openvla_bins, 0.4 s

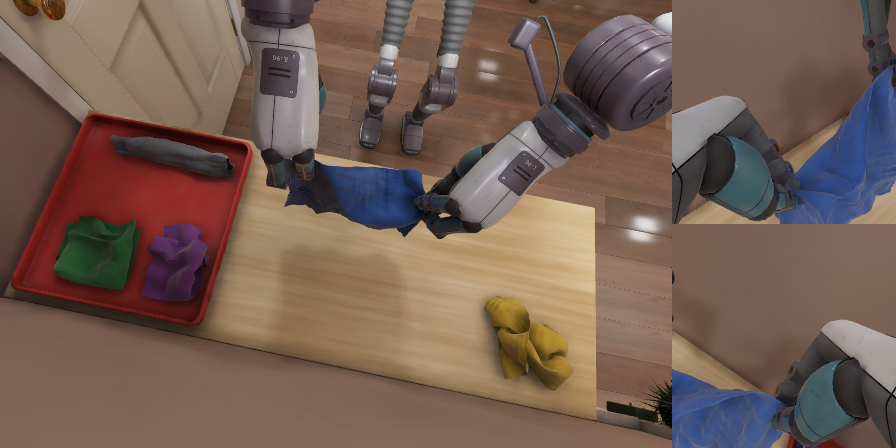R -47 -75 469, -4 34 94, -12 93 -34, 0, tips 21 51 153, 31 64 156, 6 59 153. L 134 -29 526, -35 14 93, 47 -83 30, 0, tips 20 -47 154, 30 -61 155, 10 -62 155. Base. Camera 765, 3 -29 -96

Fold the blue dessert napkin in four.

144 128 118 128 127 130 0 128 128 128 128 128 128 128 128 128 132 132 141 138 113 131 0 128 128 128 128 128 128 128 128 128 128 128 128
